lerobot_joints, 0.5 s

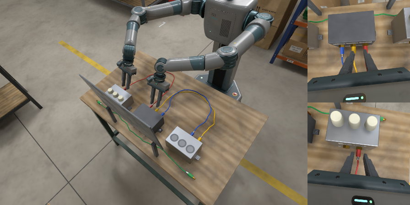R joints 96 37 -101 76 -101 66 45, 826 -295 61, 41 -1 -91, -3 -100 0, 34. L joints 96 4 -100 61 -101 73 66, 821 -22 77, 40 3 -91, 8 -100 0, 34. Torso joints 646. Base. Camera 1267 511 1041, -37 -46 -81, -66 74 -11
{"right_j1.pos": 96.0, "right_j2.pos": 37.0, "right_j3.pos": -101.0, "right_j4.pos": 75.9, "right_j5.pos": -100.5, "right_j6.pos": 65.7, "right_j7.pos": 44.5, "right_grip.pos": 27, "left_j1.pos": 96.4, "left_j2.pos": 3.5, "left_j3.pos": -100.4, "left_j4.pos": 61.0, "left_j5.pos": -101.5, "left_j6.pos": 73.3, "left_j7.pos": 65.5, "left_grip.pos": 27, "t1.pos": 646.3, "forward.pos": 0.0, "left.pos": 0.0, "turn_left.pos": 0.0}

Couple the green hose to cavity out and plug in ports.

{"right_j1.pos": 99.5, "right_j2.pos": 34.8, "right_j3.pos": -102.1, "right_j4.pos": 74.5, "right_j5.pos": -99.5, "right_j6.pos": 74.8, "right_j7.pos": 61.7, "right_grip.pos": 27, "left_j1.pos": 99.8, "left_j2.pos": 11.7, "left_j3.pos": -101.2, "left_j4.pos": 64.9, "left_j5.pos": -97.2, "left_j6.pos": 82.2, "left_j7.pos": 82.1, "left_grip.pos": 27, "t1.pos": 646.7, "forward.pos": -0.3, "left.pos": 0.1, "turn_left.pos": 0.0}
